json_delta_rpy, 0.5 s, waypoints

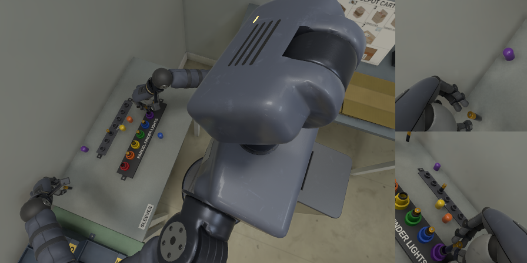R 481 -114 973, 0 0 -100, 91 42 0, 4, tips 15 36 124, 25 54 125, 6 55 125, -10 43 56, -22 42 51. L 622 342 931, 0 0 -100, -96 26 0, 22, tips 15 -28 125, 24 -65 126, 6 -65 126, -10 -40 66, -21 -39 59. Base. Camera 96 153 1777, 14 -31 -94, -90 -44 0

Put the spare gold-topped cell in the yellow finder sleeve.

{"right": {"position": {"x": 1.2, "y": 1.0, "z": -11.5}, "rotation": {"roll": 0.0, "pitch": 0.1, "yaw": 0.0}, "grip": 0.00, "thumb": {"thumb_x": 1.8, "thumb_y": 12.5, "thumb_z": -4.2}, "index": {"index_x": -2.0, "index_y": -6.9, "index_z": -2.6}, "middle": {"middle_x": -0.2, "middle_y": -6.8, "middle_z": -3.1}, "ring": {"ring_x": 0.7, "ring_y": -0.5, "ring_z": 0.2}, "little": {"little_x": 0.4, "little_y": 0.0, "little_z": -0.1}}, "left": {"position": {"x": -1.1, "y": -1.8, "z": -10.0}, "rotation": {"roll": 0.0, "pitch": 0.0, "yaw": 0.5}, "grip": 0.22, "thumb": {"thumb_x": -0.1, "thumb_y": -0.1, "thumb_z": 0.0}, "index": {"index_x": 0.0, "index_y": -0.4, "index_z": 0.0}, "middle": {"middle_x": 0.0, "middle_y": -0.7, "middle_z": 0.1}, "ring": {"ring_x": -0.1, "ring_y": -0.1, "ring_z": -0.2}, "little": {"little_x": 0.3, "little_y": 0.0, "little_z": 0.0}}}
